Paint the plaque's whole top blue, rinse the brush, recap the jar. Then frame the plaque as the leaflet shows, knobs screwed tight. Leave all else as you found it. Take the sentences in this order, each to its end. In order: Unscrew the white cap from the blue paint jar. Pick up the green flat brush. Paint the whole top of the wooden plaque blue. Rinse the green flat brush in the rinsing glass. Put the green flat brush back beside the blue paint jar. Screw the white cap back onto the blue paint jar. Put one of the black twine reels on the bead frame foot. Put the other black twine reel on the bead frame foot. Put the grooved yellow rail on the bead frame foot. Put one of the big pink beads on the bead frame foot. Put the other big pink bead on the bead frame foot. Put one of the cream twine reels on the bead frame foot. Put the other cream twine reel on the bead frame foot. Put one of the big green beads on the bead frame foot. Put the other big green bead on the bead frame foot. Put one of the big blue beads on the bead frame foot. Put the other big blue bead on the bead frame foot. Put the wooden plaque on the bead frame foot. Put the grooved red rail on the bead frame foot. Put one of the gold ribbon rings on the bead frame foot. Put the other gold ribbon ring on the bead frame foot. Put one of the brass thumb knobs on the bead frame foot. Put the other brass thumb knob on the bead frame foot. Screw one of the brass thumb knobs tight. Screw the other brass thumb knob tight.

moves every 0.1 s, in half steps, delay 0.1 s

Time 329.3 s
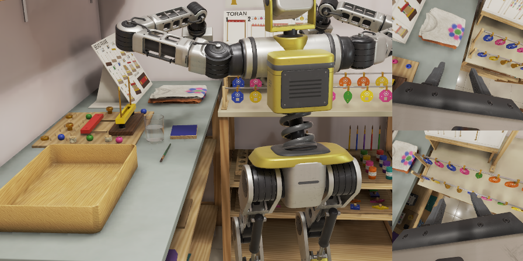C517 R608592767478581555593500537060e684571708 L506592765505581559600500491060e448558691

B500500451
B500500464
L499500499 B500500478
R499500501 B501500492
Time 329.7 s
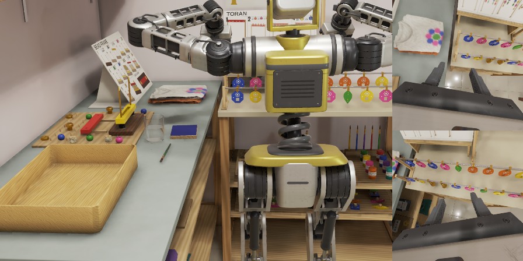C517 R624592761486581557597500524060e691571694 L522592772513581557597500477060e453558705

L497500500 B509500503
L497500500 B523500510
R499502504 B537500515
B548501518
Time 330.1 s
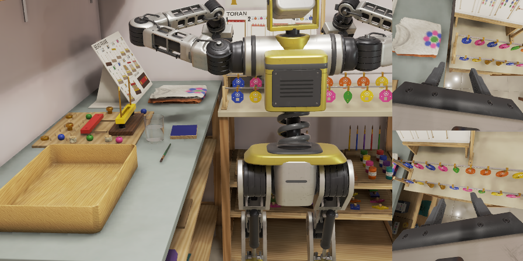C517 R623591768485581557597500525060e690571707 L521591778513581558598500478060e453558711

B555501521
R499502501 B558501522
B556501521
B550501519
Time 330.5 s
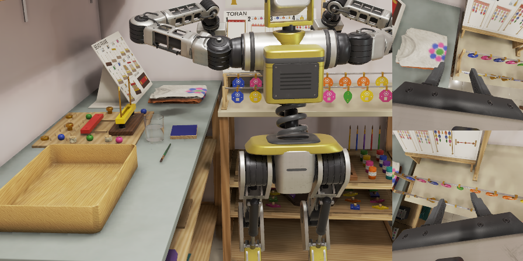C517 R617592796482581556595500531060e688571740 L514592799509581558599500485060e451559728

R500498497 B540501516
B527501511
B513500505
B502500503
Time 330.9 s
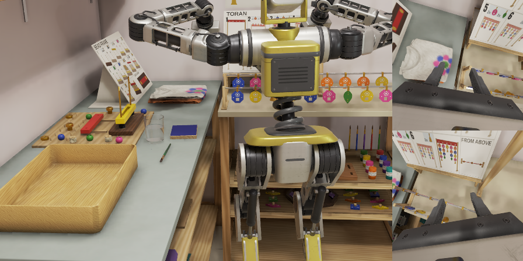C517 R611592814479581555594500535060e685571757 L509592813507581558599500489060e449559737

B498500507
B499500515
B500500523
B501500530
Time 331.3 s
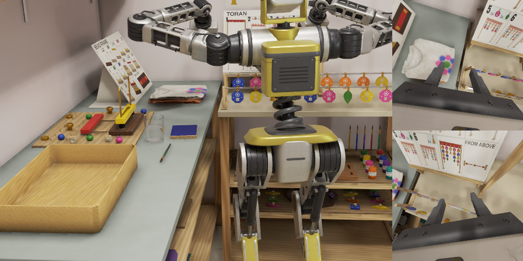C517 R608592815477581554592500538060e683571761 L505591810505581559600500492060e447558731

L499500499 B501500537
R499500501 B501500543
B500500548
L499500499 B500500554
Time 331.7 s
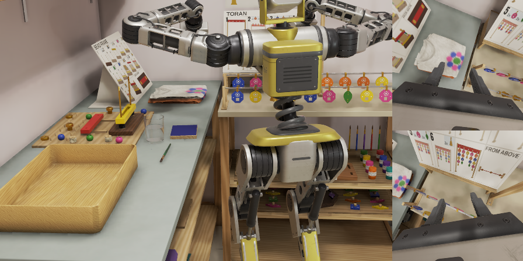C517 R593592819471581551587500549060e673571775 L492592801497581559600500504060e444559715

B500500560
B500500565
R499500499 B500500568
R499500499 B500500572
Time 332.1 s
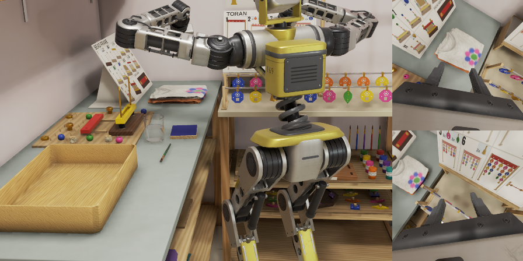C517 R569592820462581545576500565060e655571794 L473592784486581557597500523060e443559689

B500500575
L499500499 B500500578
B500500580
B500500581
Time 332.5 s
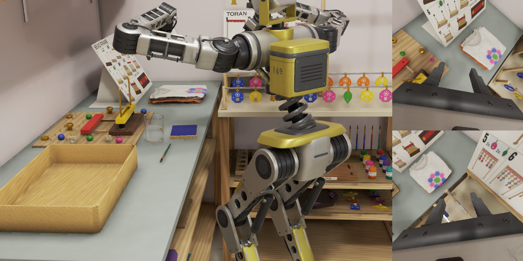C517 R540592816452581534559500581060e630571811 L455592758473581553589500545060e448559658

B500500582
B500500582
B500500581
B500500579
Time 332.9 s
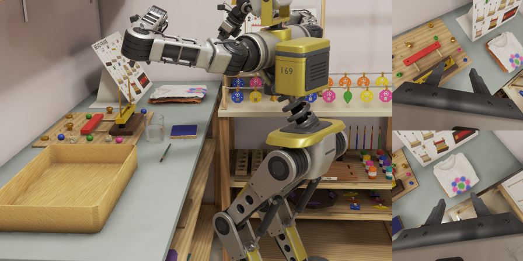C517 R511592804445581521536500593060e599571822 L443591727461581544575500566060e462559628

B500500577
B500500575
B500500572
B500500568
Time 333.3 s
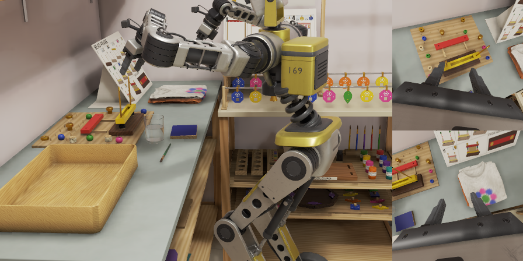C517 R487592787442581508513500599060e569571825 L440591696451581534557500582060e481559605

B500500564
B500500559
L500500503 B500500553
B500500547
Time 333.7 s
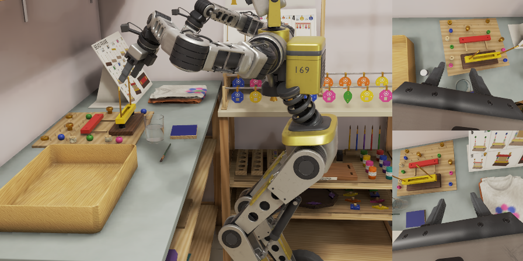C517 R470592767441581495492500600060e545571823 L443591668445581523538500592060e500559590

B500500542
B500500535
R501500501 B500500528
R500500503 B500500521
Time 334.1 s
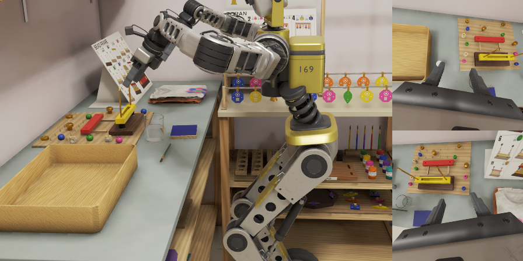C517 R463592756442581489482500598060e531571819 L447592655443581517529500596060e512559582

B500500515
R501500501 L499500501 B500500508
R501500501
hold
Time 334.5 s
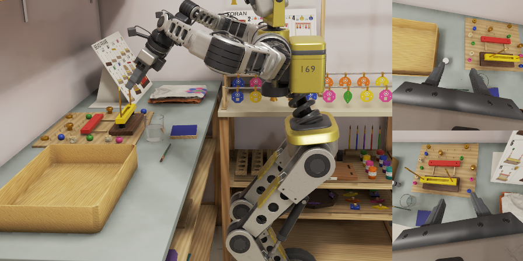C517 R461592752443581487478500598060e528571818 L448591651443581515525500597060e515559581

hold
hold
R487514505 L493514510501506501500
R472532509500502503495 L487532520501514501495
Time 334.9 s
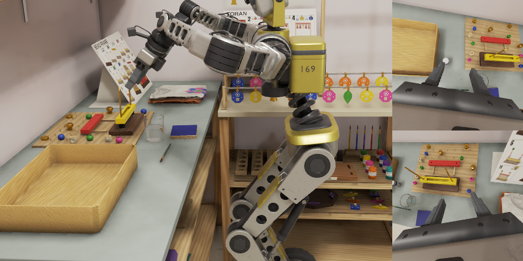C517 R461592753442581487478500598060e528572818 L448592651443581515525500597060e515559581

R455552513499502504500 L476552532502522504500
R443566518497502506496 L469566542503528506497
R434576521499502507500 L465576549503532506500
R430580522499504507497 L464580551503536506496
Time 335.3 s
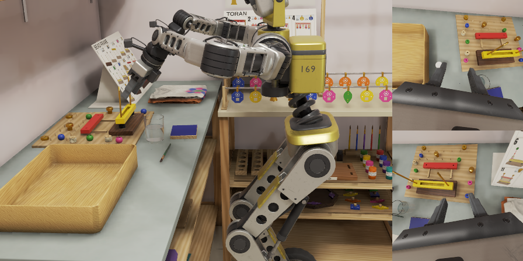C517 R448607757439578487480500598051e527579817 L441607660445578529545500589052e510564583

R430580522499504507500 L465582552504536507500e465524522
R430578522499502507496 L465580552504536507496
R433576522499502507500 L466578551506534505500
R437572521499504507500 L468572546504532504500
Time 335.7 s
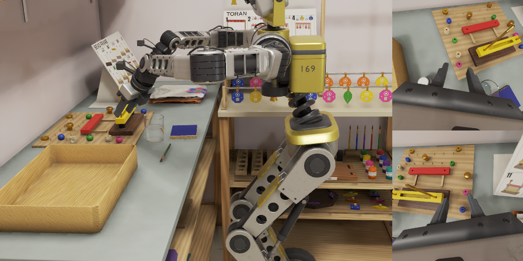C517 R434622761436576488482500598044e524586814 L434622671451576543565499576044e501570589

R450556516499504507500 L476556535503524506500
R466538510 L484536523502516504500
R485518505500500503500 L492516512501508501500
L496504504501502501500
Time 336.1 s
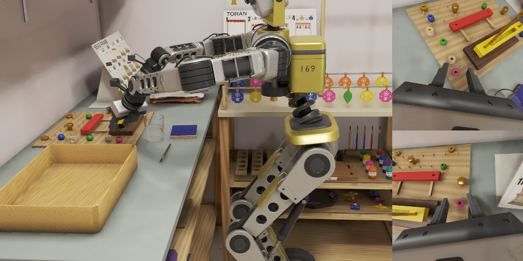C517 R425633764433574489484500599044e521591811 L430633678457574552577500564044e496574594

hold
R499498499
R499500499 L501502499
R500510500 L501510499
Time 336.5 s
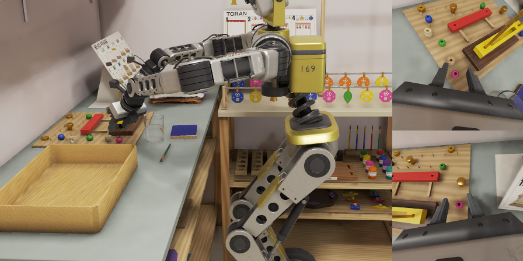C517 R425634764433573489483500599044e521591811 L430633678456573553577500564044e497574594

R500522500e500502500 L500522500
R500532500 L499532499e495506506
R501534499 L499536499
R501534499 L500532500
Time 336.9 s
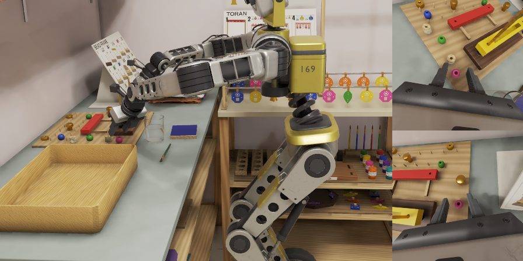C517 R425639764433573489484500599044e521593811 L429639677456573552577500564044e496576595

R501526499 L503528500
R501514499 L501514499
R500504500
L499500499
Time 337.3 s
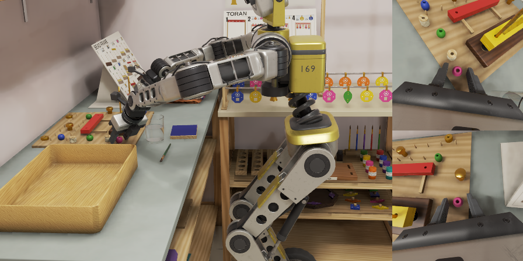C517 R425643764433573489483500599044e521594811 L430643678456573553577500564044e495578595

R500500500500500500460 L499500499500500500460
R500500500500500500460 L500500500500500500460
R500500500500500500475 L500500500500500500477
hold
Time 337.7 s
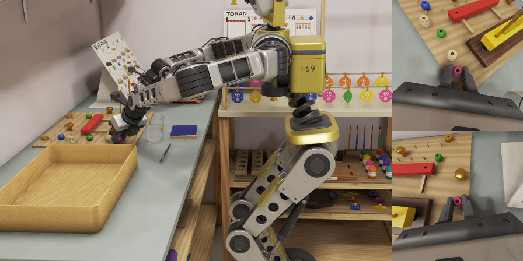C517 R425643764433573489484500599021e521594811 L430643677456573553577500564022e495578595

hold
hold
hold
hold
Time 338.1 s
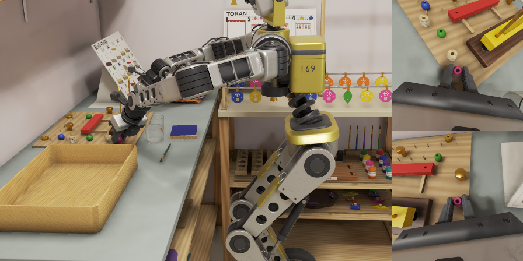C517 R425643764433573489484500599021e521594811 L430643677456573553577500564022e495578595

R500480500 L500482500
R500458497 L500458500
R500432489500496500500 L500430500500494500500
R502414474500490500500 L499412499499486499500
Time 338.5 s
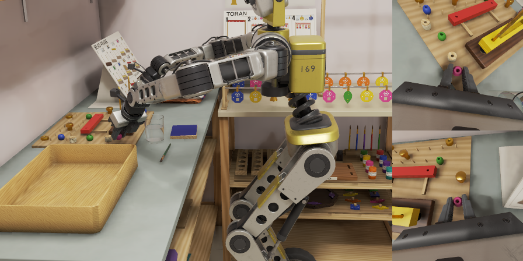C517 R425637764433573489483500599021e521591811 L430637677456573552577500564022e497575594

R502406463500486500500 L497400497499480499500e508454494
R501404455500484500500 L497396497499476499500e507450498
R503404450499484499500 L494396503499474499500e500450508
R503406450500484500500 L493400516499472499500e491452522
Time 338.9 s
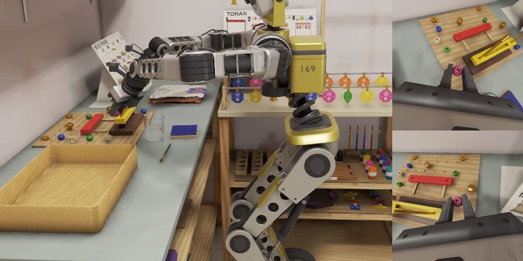C517 R425616755434573481473500596021e517583810 L429615677449574544565500576022e498564594

R502420442500484500500 L486422544500470500500e472450550
R502436433500484500500 L478450570500470500500
R501462441500486500500 L475474586500472500500
R501486455500492500500 L476492587501476501500
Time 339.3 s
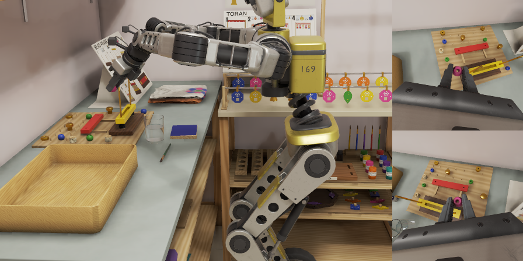C517 R426600742437573474461500592021e510577804 L425600688441574531547500588022e489555610

R501498476500496500500 L483500571500482503500
R500500492 L487500549500488503500
L494500524501494501500
L499500507
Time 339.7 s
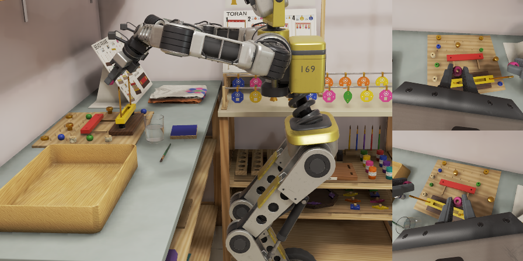C517 R426599737438573472458500591021e509577802 L422599702436573524535500594022e484554623

hold
hold
R514500505e510492512 L515500495
R530502509 L531502490
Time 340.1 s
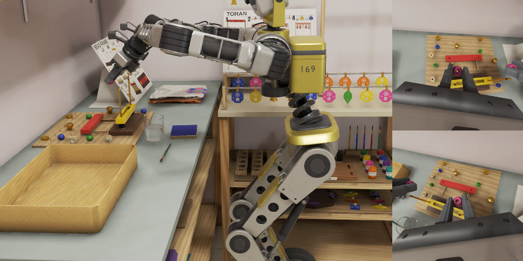C517 R426599737438573472458500591021e510577803 L422599702436573524535500594022e485554622

R534504510 L534504490
R526510508 L528510493
R513518504 L515518495
R504524501 L506524497
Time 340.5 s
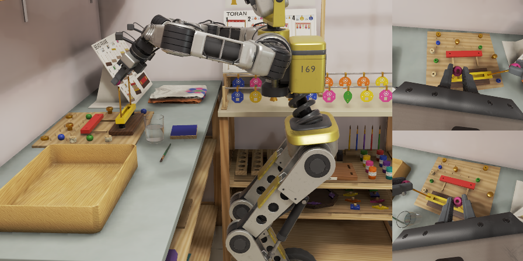C517 R433601739438573472458500591021e513577807 L429601700436573524535500594022e486554618

R500538500 L501536501e496510502
R500550500 L500548500e493518504
R500558500 L500560500e492526503
R500566500 L500566500e490530507
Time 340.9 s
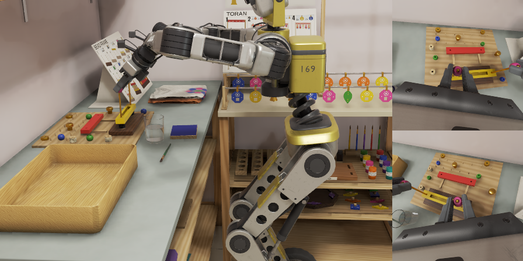C517 R433610739438573472458500591021e514582808 L429610700436573524535500594022e484558619

R500568500 L500570500
R500566500 L500566500
R499556501 L500556500
R500540500 L500540500
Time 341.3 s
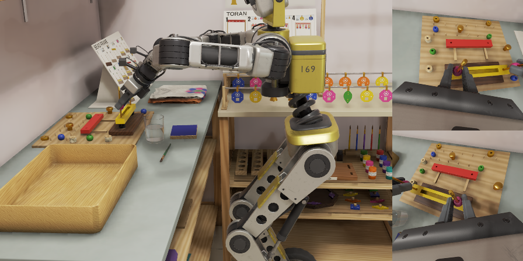C517 R433624739438573472458500591021e516588808 L429625700436573524535500594022e482566620

R500522500 L500522500
hold
hold
R500500500500500500519 L500500500500500500518
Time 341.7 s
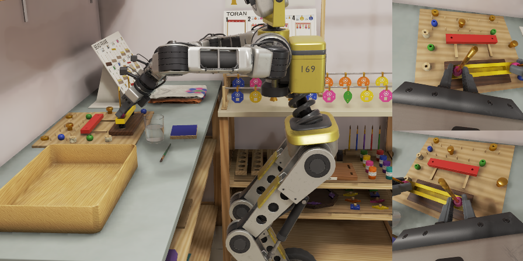C517 R433629739438573472458500591021e516590807 L429629700436573524535500594022e482568620

hold
hold
hold
hold
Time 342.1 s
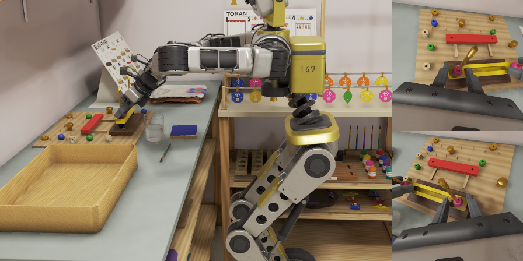C517 R433629739438573472458500591040e516590807 L429629700436573524535500594040e482568620

hold
R500484500 L500480500
R500464500 L500458500e504472498
R500440500 L500432500e508458497
